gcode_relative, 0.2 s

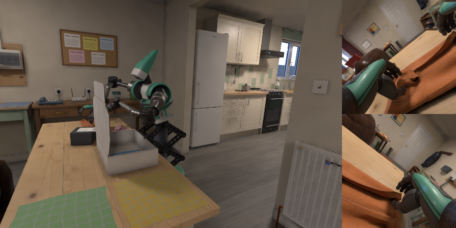R 601 -113 834, 37 0 -93, 93 0 37, 34, tips 15 22 125, 21 71 125, 4 71 125, -12 71 122, -27 73 110. L 544 108 842, 36 0 -93, -93 0 -36, 34, tips 15 -22 124, 21 -71 125, 4 -71 125, -12 -71 122, -28 -74 109. Base. Camera 688 1524 1205, -46 -86 -21, -88 47 3

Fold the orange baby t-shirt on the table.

T1 G91 G1 X-2.4 Y-0.1 Z-0.5 A0.0 B6.1 C0.0 S33.5
T2 G91 G1 X-0.6 Y-0.4 Z-1.2 A0.1 B5.7 C0.0 S34.1
